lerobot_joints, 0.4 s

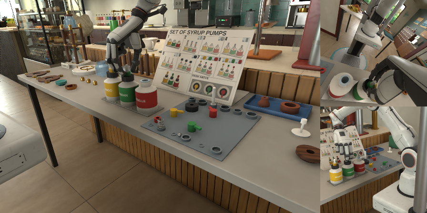R joints 3 40 74 -31 126 155, 581 2 142, 1 0 -100, -91 41 -1, 27, tips 21 41 176, 34 89 178, 8 89 178, -14 60 82, -31 58 74. Torso joints 478. Base. Camera 19 -576 338, 73 55 -41, 59 -81 -4
{"j1.pos": 3.1, "j2.pos": 39.7, "j3.pos": 73.5, "j4.pos": -31.4, "j5.pos": 126.1, "j6.pos": 155.2, "grip.pos": 20, "thumb_x.pos": 20.9, "thumb_y.pos": 40.8, "thumb_z.pos": 176.1, "index_x.pos": 33.7, "index_y.pos": 88.9, "index_z.pos": 177.9, "middle_x.pos": 8.5, "middle_y.pos": 88.7, "middle_z.pos": 177.5, "ring_x.pos": -14.0, "ring_y.pos": 60.5, "ring_z.pos": 81.9, "little_x.pos": -31.4, "little_y.pos": 58.3, "little_z.pos": 73.8, "t1.pos": 477.7, "forward.pos": 0.0, "left.pos": 0.0, "turn_left.pos": 0.0}

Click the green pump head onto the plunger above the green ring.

{"j1.pos": 3.2, "j2.pos": 39.0, "j3.pos": 73.2, "j4.pos": -32.5, "j5.pos": 127.8, "j6.pos": 154.3, "grip.pos": 24, "thumb_x.pos": 20.8, "thumb_y.pos": 39.8, "thumb_z.pos": 176.4, "index_x.pos": 33.7, "index_y.pos": 93.8, "index_z.pos": 177.7, "middle_x.pos": 8.5, "middle_y.pos": 93.4, "middle_z.pos": 177.9, "ring_x.pos": -14.0, "ring_y.pos": 56.5, "ring_z.pos": 90.2, "little_x.pos": -29.8, "little_y.pos": 54.4, "little_z.pos": 82.2, "t1.pos": 477.8, "forward.pos": 0.0, "left.pos": 0.0, "turn_left.pos": 0.0}
